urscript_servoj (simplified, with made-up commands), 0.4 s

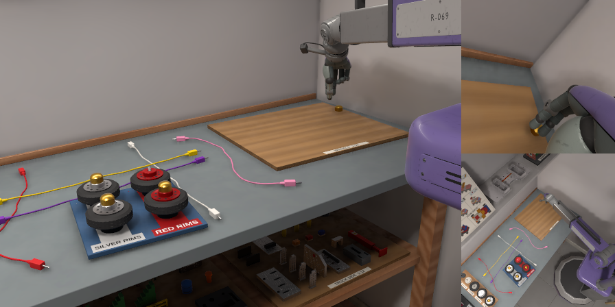R joints 22 81 210 -22 -50 37, 766 -329 85, 0 0 -100, 64 -77 0, 34, tips 15 23 122, 24 72 123, 7 72 123, -8 31 78, -18 32 71. Torso joints 714. Base. Camera -196 693 447, 77 -52 -37, -57 -82 -3
servoj([0.3816, 1.4150, 0.210, -0.3776, -0.8683, 0.6544])
rq_move(161)
set_thumb([0.015, 0.023, 0.122])
set_index([0.024, 0.072, 0.123])
set_middle([0.007, 0.072, 0.123])
set_ring([-0.008, 0.031, 0.078])
set_little([-0.018, 0.032, 0.071])
set_torso([0.714])
set_base([0.000, 0.000, 0.0000])

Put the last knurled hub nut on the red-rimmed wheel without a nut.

servoj([0.4634, 1.3914, 0.259, -0.2775, -0.7954, 0.4734])
rq_move(160)
set_thumb([0.014, 0.022, 0.122])
